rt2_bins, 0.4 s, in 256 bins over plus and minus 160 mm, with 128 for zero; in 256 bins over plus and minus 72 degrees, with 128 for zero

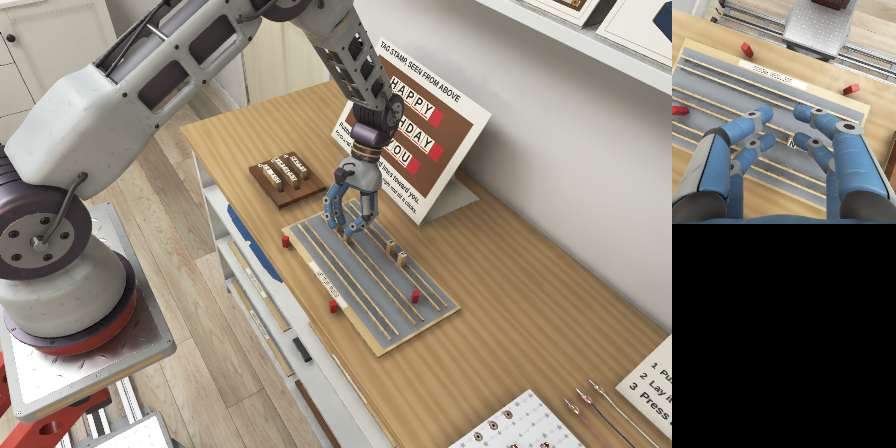R 705 42 93, -40 -19 -90, -39 92 -3, 21, tips 18 -19 146, 18 18 146, -18 18 146, -18 -18 146. Base. Camera 294 -554 834, 38 59 -72, 85 -53 1

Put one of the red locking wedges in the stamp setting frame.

0 143 50 124 129 129 78 213 128 128 128 128 128 128 128 128 128 128 128 128 128 128 128
